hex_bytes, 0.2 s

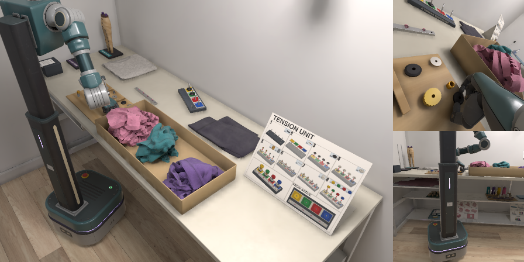R -462 1023 1500, 0 100 -1, 93 0 -37, 14, tips 17 26 106, 17 68 107, 6 44 66, -9 40 58, -21 39 53. Base. Camera 1827, 0 60 80, 100 0 0

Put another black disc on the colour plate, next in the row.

7F77FF7F0800800800FFB8008008008008008008008017DC8008008007FA80E7F6800800800
